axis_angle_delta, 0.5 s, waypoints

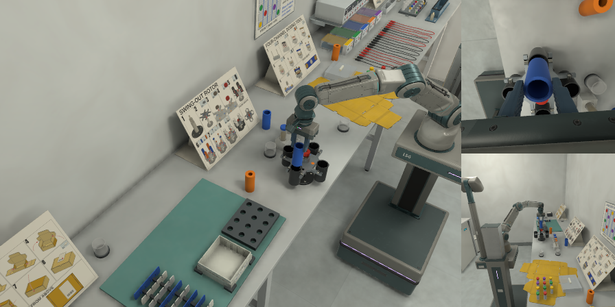R 573 -393 1037, 0 0 -100, 2 -100 0, 39. Base. Camera 1639 77 2083, -58 -43 -69, -59 81 -1

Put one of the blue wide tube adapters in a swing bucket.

position: -0.2 0.0 -4.6; gripper: 3.3
base: 0.0 0.0 0.0
